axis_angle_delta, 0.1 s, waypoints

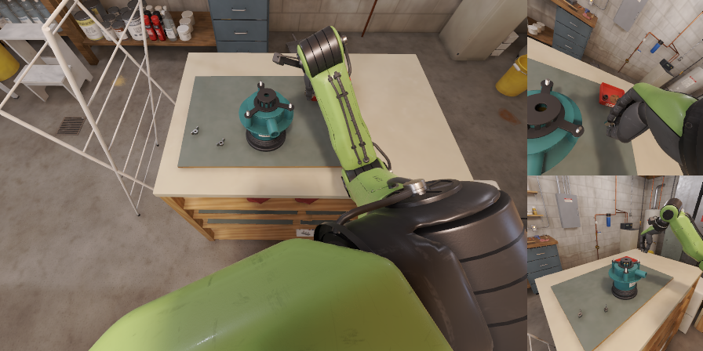R 507 -348 239, 2 -3 -100, 69 -73 4, 8, tips 15 32 125, 24 55 125, 7 56 126, -10 42 57. Base. Head -24 63. Camera 108 -26 694, 41 -18 -89, -40 -92 0

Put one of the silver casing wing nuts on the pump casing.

position: 2.1 4.7 0.3; rotation: 0.01 -0.01 1.00 13.0; gripper: 0.0; thumb: 0.2 1.9 -0.7; index: -0.2 -0.8 -0.3; middle: -0.1 -1.0 -0.4; ring: 0.0 0.0 0.0
base: 0.0 0.0 0.0
head: 0.5 -0.2
